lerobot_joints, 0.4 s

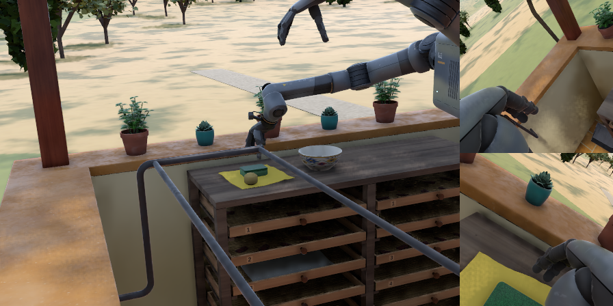R joints 53 49 -48 59 -147 76 -85, 706 -361 93, 16 6 -99, 34 -94 0, 79, tips 16 -1 123, 28 95 125, 6 95 125, -13 40 67. L joints 109 63 -66 88 -93 90 -130, 555 69 527, 0 0 -100, -100 0 0, 96, tips 17 13 122, 29 -106 123, 6 -107 125, -18 -107 121. Torso joints 796. Camera 702 1552 602, 5 -97 -26, -100 -4 -5
{"right_j1.pos": 53.3, "right_j2.pos": 48.5, "right_j3.pos": -48.1, "right_j4.pos": 58.7, "right_j5.pos": -147.2, "right_j6.pos": 75.5, "right_j7.pos": -85.0, "right_grip.pos": 83, "right_thumb_x.pos": 16.3, "right_thumb_y.pos": -1.2, "right_thumb_z.pos": 123.5, "right_index_x.pos": 28.0, "right_index_y.pos": 94.9, "right_index_z.pos": 124.9, "right_middle_x.pos": 5.6, "right_middle_y.pos": 94.7, "right_middle_z.pos": 124.8, "right_ring_x.pos": -13.1, "right_ring_y.pos": 40.2, "right_ring_z.pos": 66.6, "left_j1.pos": 109.0, "left_j2.pos": 62.6, "left_j3.pos": -66.4, "left_j4.pos": 88.1, "left_j5.pos": -93.3, "left_j6.pos": 90.3, "left_j7.pos": -129.7, "left_grip.pos": 100, "left_thumb_x.pos": 16.8, "left_thumb_y.pos": 12.6, "left_thumb_z.pos": 122.0, "left_index_x.pos": 29.1, "left_index_y.pos": -106.0, "left_index_z.pos": 123.5, "left_middle_x.pos": 5.6, "left_middle_y.pos": -106.9, "left_middle_z.pos": 124.6, "left_ring_x.pos": -18.0, "left_ring_y.pos": -107.0, "left_ring_z.pos": 121.0, "t1.pos": 796.0}

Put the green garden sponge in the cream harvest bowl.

{"right_j1.pos": 53.5, "right_j2.pos": 48.0, "right_j3.pos": -49.1, "right_j4.pos": 57.6, "right_j5.pos": -147.1, "right_j6.pos": 74.5, "right_j7.pos": -84.5, "right_grip.pos": 83, "right_thumb_x.pos": 16.4, "right_thumb_y.pos": -1.4, "right_thumb_z.pos": 123.4, "right_index_x.pos": 27.5, "right_index_y.pos": 95.2, "right_index_z.pos": 124.9, "right_middle_x.pos": 5.6, "right_middle_y.pos": 94.8, "right_middle_z.pos": 124.8, "right_ring_x.pos": -13.2, "right_ring_y.pos": 40.5, "right_ring_z.pos": 67.1, "left_j1.pos": 108.9, "left_j2.pos": 62.6, "left_j3.pos": -66.4, "left_j4.pos": 88.2, "left_j5.pos": -93.3, "left_j6.pos": 90.2, "left_j7.pos": -129.6, "left_grip.pos": 100, "left_thumb_x.pos": 16.8, "left_thumb_y.pos": 12.6, "left_thumb_z.pos": 122.0, "left_index_x.pos": 29.1, "left_index_y.pos": -106.0, "left_index_z.pos": 123.5, "left_middle_x.pos": 5.6, "left_middle_y.pos": -106.9, "left_middle_z.pos": 124.6, "left_ring_x.pos": -18.0, "left_ring_y.pos": -107.0, "left_ring_z.pos": 121.0, "t1.pos": 796.6}
